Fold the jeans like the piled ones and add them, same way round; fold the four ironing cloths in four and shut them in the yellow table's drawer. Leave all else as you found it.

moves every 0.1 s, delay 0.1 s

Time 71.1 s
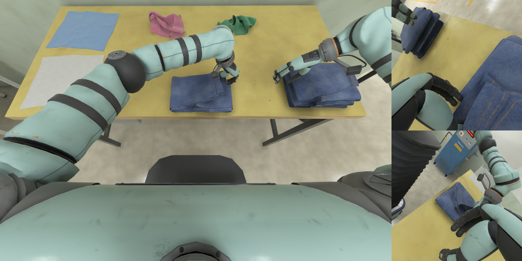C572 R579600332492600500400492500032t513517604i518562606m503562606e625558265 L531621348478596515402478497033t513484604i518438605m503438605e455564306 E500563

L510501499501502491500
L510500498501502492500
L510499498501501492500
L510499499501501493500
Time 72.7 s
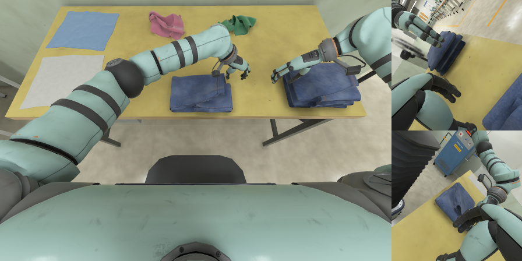C572 R579600332491600500400491500056t513505604i518574606m503574606e625558265 L539613348505599515400505500049t513491604i518429605m503430605e453568305 E500563

R490499501 L466484494497500499500e465494506
R487499501 L460488493496500499500
R485499501501500501500 L458491492496501499500
R482500502 L457495492496501499500
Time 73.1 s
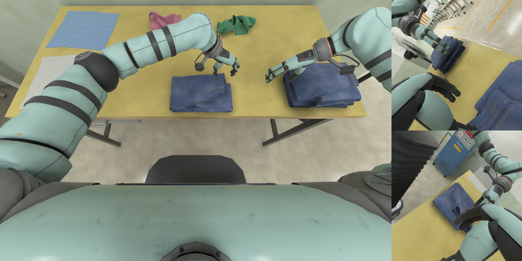C572 R575600333491600500400491500065t513500604i518578606m503578606e624559267 L524606345507599511400507500052t513493604i518428605m503429605e437565307 E500563

R478501502500500502500 L456498492496500500500
R470503504 L456499492495500499500
R463504505500500502500 L456500492495500499500
R460505506 L457501492496500499500
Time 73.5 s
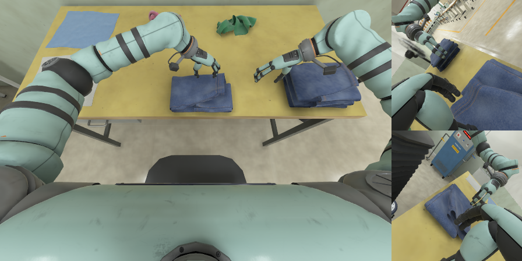C572 R563602335488599500401488500065t513500604i518578606m503578606e621563271 L506605342508600505400508500052t513493604i518428605m503429605e419566304 E500563

R460506506500500501500 L459501493496500499500
R461508506 L461503494497501499500
R463510506501500501500 L463504495498501499500
R467512505 L466509496499500499500
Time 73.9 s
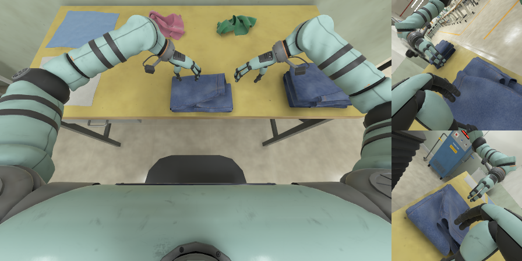C572 R546606338487599499401487500065t513500604i518578606m503578606e614569279 L488607339510600500400510500052t513493604i518428605m503429605e405567298 E500563

R472515504 L470515497499500499500
R476516504 L474518497499500499500
R481514503 L479516498
R489508501 L488510499
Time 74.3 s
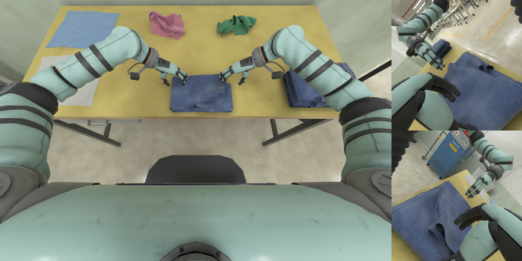C572 R534613340486599500401486500065t513500604i518578606m503578606e606575284 L476614338512599499401512499052t513493604i518428605m503429605e396570291 E500563

hold
hold
hold
hold
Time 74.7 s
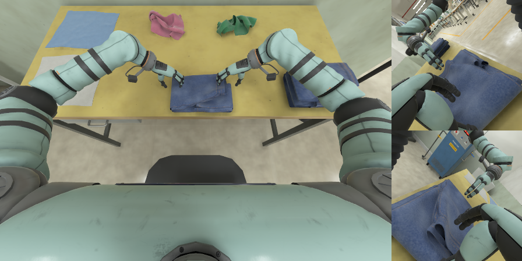C572 R532615341486599500401486500065t513500604i518578606m503578606e604577285 L474615338512599499401512499052t513493604i518428605m503429605e395572289 E500563

hold
R501499500 L501498499
hold
L501499499
hold
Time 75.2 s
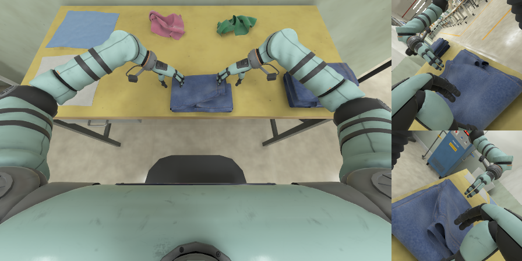C572 R533615341486599500401486500065t513500604i518578606m503578606e604577285 L474615338512599499401512499052t513493604i518428605m503429605e395572289 E500563

hold
R500505499 L500505499
R499512499 L500512498
R499515499 L500516498
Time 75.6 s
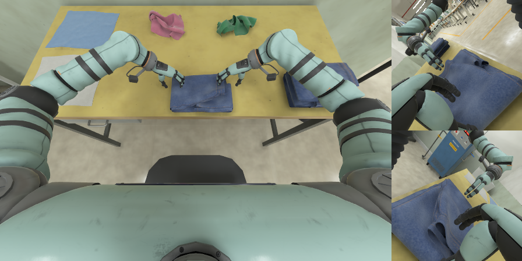C572 R533616341486599500401486500065t513500604i518578606m503578606e604577285 L475617338512599499401512500052t513493604i518428605m503429605e396572289 E500563

R500516499 L500518498
R500516498 L500517498
R499513499 L500514498
R499507499 L501507498
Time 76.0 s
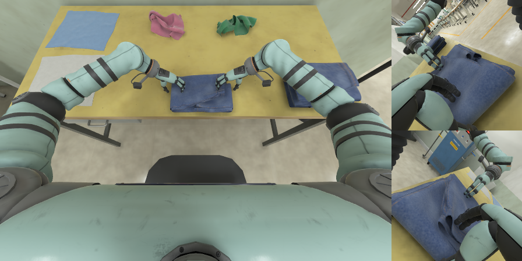C572 R533624341486599500401486500065t513500604i518578606m503578606e602581283 L475625338512599499401512500052t513493604i518428605m503429605e397577288 E500563

L500501499
hold
Rm500501500
hold
R500501499 L500501499
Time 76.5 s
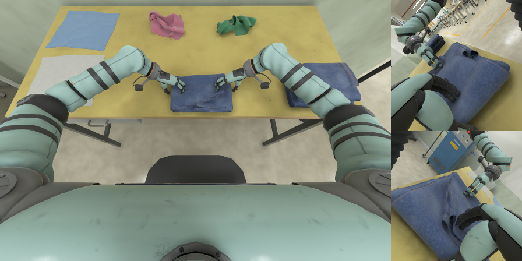C572 R532626341486599500401486500066t513500604i518578605m503578605e602582283 L475627338512599499401512499052t513493604i518428605m503429605e398578288 E500563

R500502499 L500502499
R500502499 L500502499500500500500
R500502499m500501500
Lm501499501
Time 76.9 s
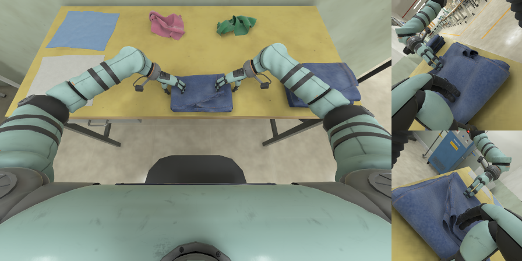C572 R533626341486599500401486500066t513500604i518579605m503579605e602582284 L475627338513599500401513499052t513493604i518428605m503429605e398579288 E500563

R500501499
R500500499 Lm501498501
L499500499
Li499500501
hold
L500501499
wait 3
R499501499t500505500i500496500m500496500 Lt500495500i500501499m500503500
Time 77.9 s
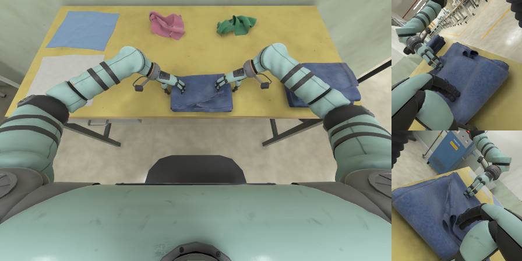C572 R533626341486599500401486500066t513500604i518579605m504579605e602582283 L475627338513599500401513500052t513493604i517428606m504428605e398579287 E500563

R498501499499500501500t500506500i500495500m500495500 L502500499500500502500t500494500i500502499m500505500
R498501499499500502500t500506500i500495500m500495500 L503500499501500502500
R498500499500500502500t500506500i500495500m500495500 L503500500t500495500i500505500m500505500
R497500499t500505500i500494500m500495500 L502500499500501499500t500496500i500505500m500505500
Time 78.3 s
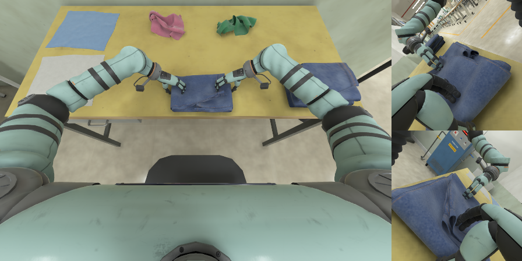C572 R532626341483599499401483500057t513505604i518576605m503575605e601583283 L476627338512599500401512500044t513488604i517431605m504432605e398578288 E500563

R497500499500500501500t500505500i500494500m500495500 L502500499t500496500i500505500m500505500
R497500499500500502500t500505500i500494500m500495500 L502501499500500499500t500496500i500505500m500505500
R497501499500500502500t500505500i500494500m500495500 L503500499500500498500i500505500m500505500
R497500499500500502500t500505500 L503500499500500498500t500496500
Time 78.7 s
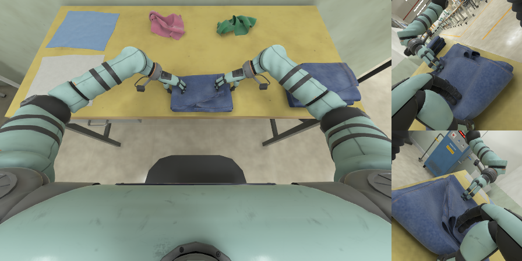C572 R530626341480598500402480500049t513509604i517571605m503570605e601584283 L477627338514599500401514500036t513485604i518436605m503437605e398579288 E500563

R497500499500500502500i500494500m500495500 L502500499500500498500i500505500m500504500
R498501499500500503500t500504500 L502500499500500497500t500496500i500504500m500504500
R498501499500500503500t500504500i500495500m500496500 L503500499500500497500t500496500i500504500m500504500
R497500499500500503500t500504500i500495500m500496500 L503500499500500497500t500496500i500504500m500504500
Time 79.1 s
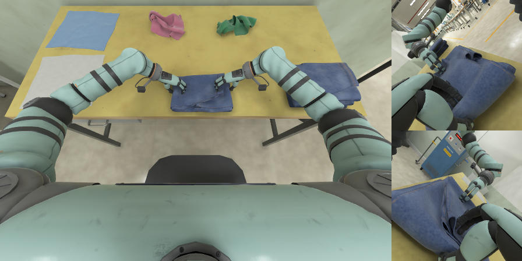C572 R529626341475597500403475500042t513512604i517566605m503566605e600585282 L478627338519598500402519500029t513483605i517441605m503441605e399580287 E500563

R497500499500500504500t500504500 L502500500500500495500t500495500i500504500m500504500
R497500499500500505500t500504500i500496500m500496501 L502500500500500494500t500495500i500504500m500504500
R497501499500500506500t500505500i500495500m500496501 L502500499500500493500t500494500i500505500m500504500
R497501499500500507500m500496500 L502500499499500493500t500494499i500505500m500505500
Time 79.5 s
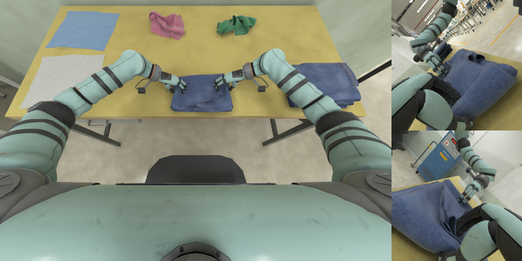C572 R528626341469595500405469500037t513513604i517563605m503562605e600587281 L479627338526597500403526501024t513481605i518444605m503445605e399583286 E500563

R498501499500500508500i500495500m500495500 Lt500498499i500505500m500505500
R498501500500500508500t500505500i500495500m500495500 Li500506500m500505500
R499501499500500505500t500505500i500495500m500495500 Li500507500m500506500
Rt500505500i500494500m500494500 Lt500499500i500507499m500506499
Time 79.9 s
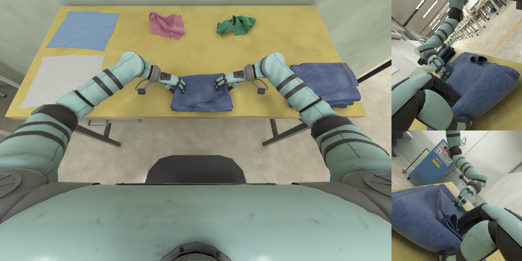C572 R527626341459591500409459500032t513515605i517560606m503558606e598590279 L480627338531595500405531500020t513481604i518448606m503448606e400585284 E500563

R498500499t501500500i500494500m500494500 Lt500499500i500508499m500507499
Ri500493499m500493499 L499500499i500509499m500507499
Ri500492499m500492499 Li500503499m500507499
Rt500501500i500492499m500492499 Lt500495499i500506498m500503498
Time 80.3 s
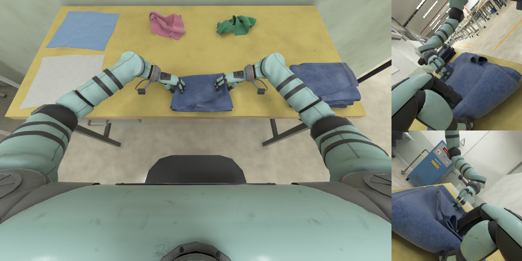C572 R527625341458591500409458500030t513513605i518557606m503555606e598591279 L480626338531595500405531500018t513483605i518452607m503452606e400585284 E500563

Rt501510499i500493498m501495498 Lt501481495i499515494m501507496
Rt502525494i499484494m501491495 Lt503468489i498522489m501511494
Rt503537488i499477490m501487493 Lt504463485i497524487m501513494
Rt503536486i499476489m501486493 Lt504465485
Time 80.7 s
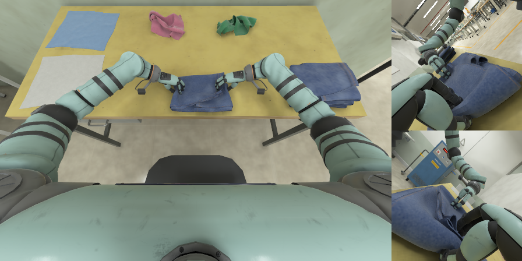C572 R527625341458591500409458500022t513519604i517554605m504553606e598591279 L480626338531595500405531500007t513476603i518457606m503456604e400585284 E500563

Ri499476489m500486494 L500501500500500500500
Rt503528488m500485494 Li497525486m503512494
Rt503529488i498475489 Lt504470486i497526486
Rt503529487i497474489m501484494 Lm503513494
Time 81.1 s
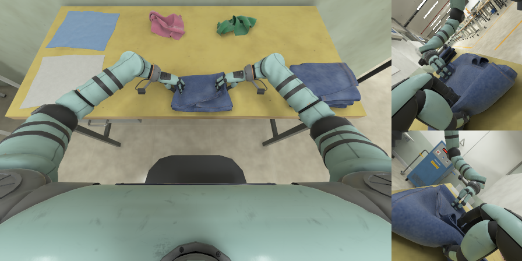C572 R527625341457590500410457500016t514524603i520553605m503552605e598591279 L480626338531595500405531500004t513473603i518456606m501456605e400585285 E500563

Rt503530487 Lt504469485i496527485
Ri498474488m502484493
R502502500t503531486i498473488m502483493 Lm501514493
hold
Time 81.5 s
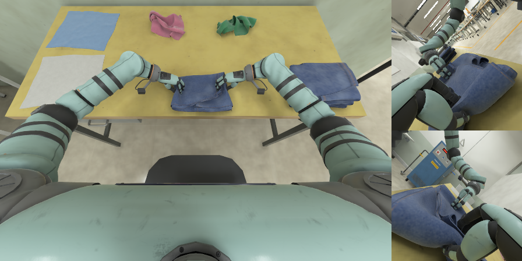C572 R527625341457590500410457500016t513524603i517553606m504551606e598591279 L480626339531595500405531500004t514473603i519457606m504456606e400585285 E500563

Lt503468485
Rt503532485i498472487m501483492
Rm501483492 Lm501514492
Rt503533485 L500502499
R500496499 L501496499
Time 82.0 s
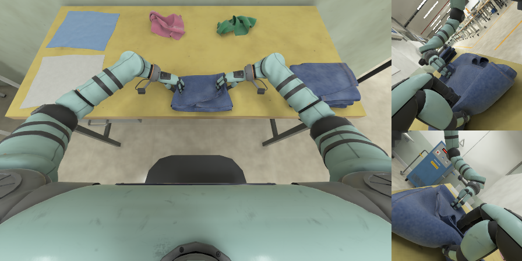C572 R527625341457590500410457500015t514523604i518552606m507550606e598591279 L480626339531595500405531500004t514473603i519457606m503457606e400585285 E500563

R498488499 L503488499
R498482499i498473487 L504481499t504467484
R498477499m498484493 L503477499m502514492
R497474498 L503474498
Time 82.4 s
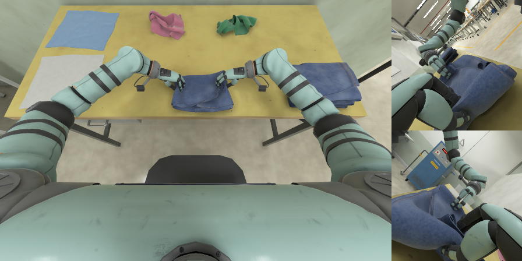C572 R526619341458591500409458500014t513523604i518549606m506549606e599589279 L481620338531595500405531500004t514473604i519457606m503457606e399583285 E500563

R497473499m498484492 L502473499
R498472500t504534485i498474487m498483492 L502473499500500499500m502515492
R499472500 L502472500
R498472500t504535484i498474487 L501472500500500499500
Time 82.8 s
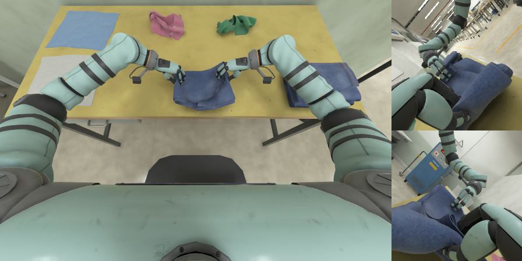C572 R525608341458591500409458500014t513522604i518549606m504548607e601584282 L482609338531595500405531500004t514473604i519457606m503457606e397577287 E500563

R499473500t504536484i498474487 L501473500
R499474500500499501500 L500475500500499499500
R499475500m498483491 L500476500500499498500
R500477500 L500478500500500498500
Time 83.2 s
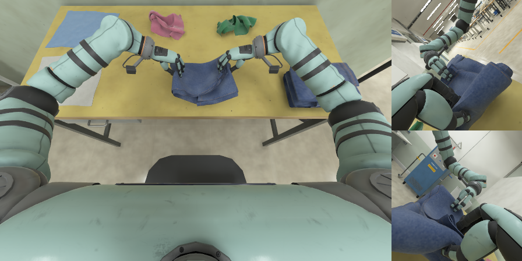C572 R524597342458591500409458500013t513522604i518548606m506548607e603579284 L483598339533594500406533499003t514473604i519457606m503457606e396572289 E500563

R500481500i497474486 L500480501
R500488500 L500487500
R500495499
hold
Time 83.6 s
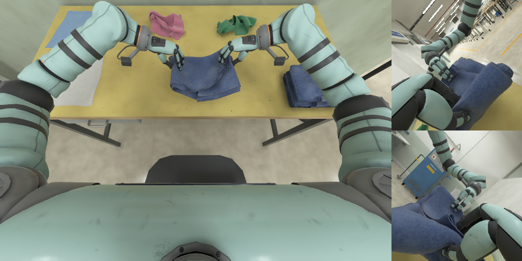C572 R524591342458591500409458500013t513522604i518548606m506548607e604575286 L483592339534594500406534499003t514473604i519457606m503457606e395569290 E500563

hold
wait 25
R506493499 L505494499
R512488500 L512489500
R516486500 L516486500
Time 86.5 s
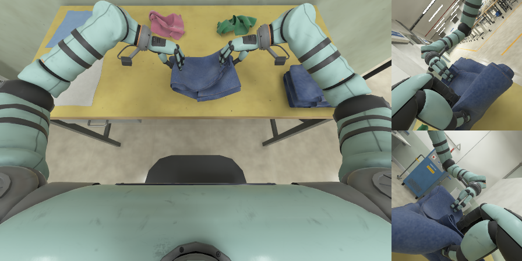C572 R525590342457590500410457500013t513522604i518548606m506548607e604575286 L484591339534594500406534499003t514473604i519457606m503457606e396568291 E500563

R517486500 L516485500
R516487500 L515487500
R513488499 L513488500
R507492499 L507492499
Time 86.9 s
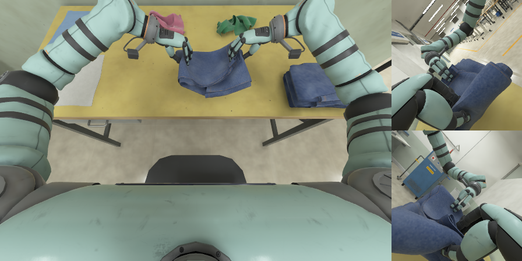C572 R532585343457590500410457500013t513522604i518548606m506548607e607571285 L491586340534594500406534500003t514473604i519457606m503457606e400566295 E500563

R502496499
hold
L499498499
hold
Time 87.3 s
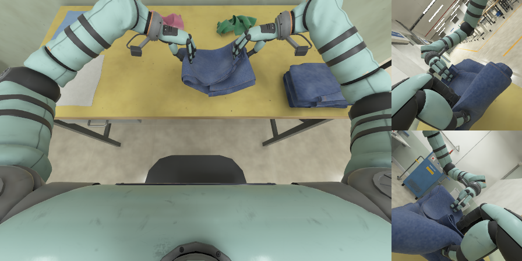C572 R534583343457590500410457500013t513522604i518548606m506548607e609570284 L493584340534594500406534499003t514473604i519457606m503457606e401565296 E500563

hold
hold
B500498500
B500492500
B500484500
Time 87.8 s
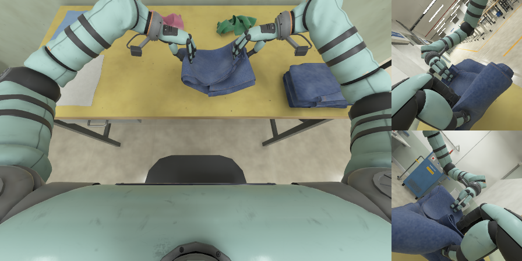C572 R534583343458591500409458500013t513522604i518548606m506548607e609570284 L493584340534594500406534499003t514473604i519457606m503457606e401565296 E500563

B500475500
B500466500
B500459501
B500453501
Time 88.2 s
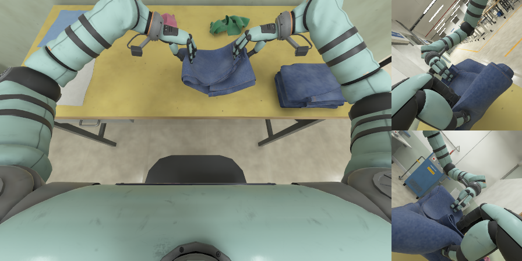C572 R534583343458591500409458500013t513522604i518548606m506548607e607570284 L493584340534594500406534499003t514473604i519457606m503457606e400565296 E500563

B500447500
B500442500
B500437500
B500434500
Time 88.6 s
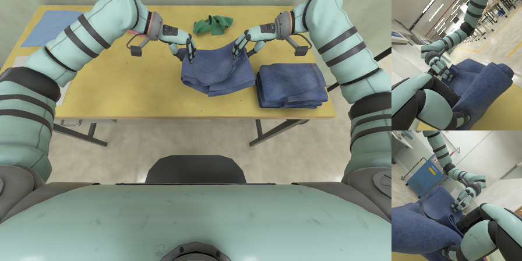C572 R534583343458591500409458500013t513522604i518548606m506548607e606570284 L493584340534594500406534499003t514473604i519457606m503457606e398565296 E500563

B500432501
B500432501
B500432500
Li495527484 B500433500
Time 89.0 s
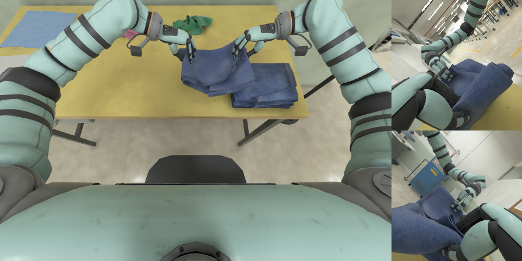C572 R534583343457590500410457500013t513522604i518548606m506548607e604570284 L493584340534594500406534499003t514473604i519457606m503457606e397565296 E500563

B500436500
B500440500
B500444501
B500449501
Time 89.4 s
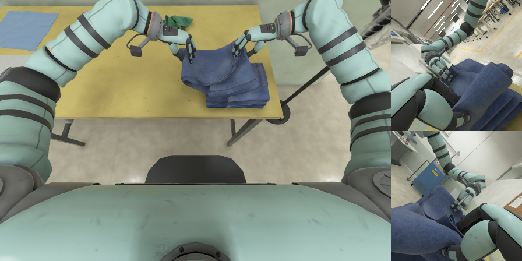C572 R534583343457590500410457500013t513522604i518548606m506548607e605570284 L492584340534594500406534499003t514473604i519457606m503457606e397565296 E500563

B500455500
B500463500
B500471500
B500479500
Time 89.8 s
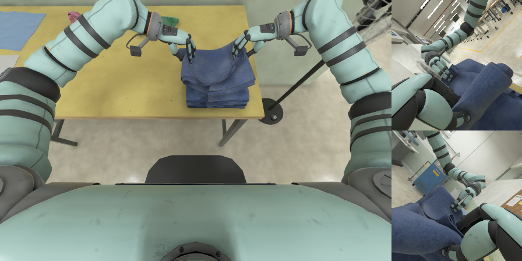C572 R533583343457590500410457500013t513522604i518548606m506548607e605570284 L492584340534594500406534499003t514473604i519457606m503457606e398565296 E500563

B500487500
hold
hold
B500500500
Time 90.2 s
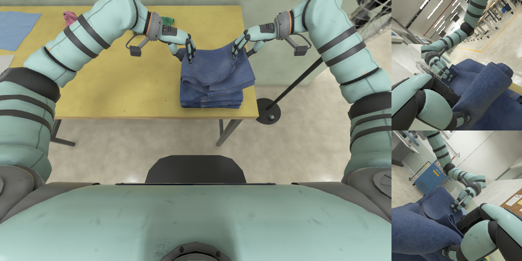C572 R533583343457590500410457500013t513522604i518548606m506548607e607570284 L492584340534594500406534499003t514473604i519457606m503457606e400565296 E500563

hold
hold
R501502497 L501502497
R499505495 L499507495
